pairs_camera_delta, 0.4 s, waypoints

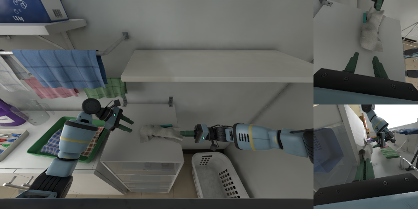R 138 159 568, -100 2 7, -6 -73 -68, 3. L -141 116 559, 71 52 48, 0 68 -73, 40. Base. Head 0 43. Camera 1397, 0 -73 -68

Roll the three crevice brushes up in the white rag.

R: position x=+0 y=+0 z=+0 rotation rx=+0.0 ry=+0.1 rz=-0.1 grip=-3 | L: position x=+22 y=+3 z=+9 rotation rx=+0.0 ry=-4.8 rz=+5.2 | base forward=+0 left=+0 turn_left=+0.0 | head pan=-0.1 tilt=+0.0
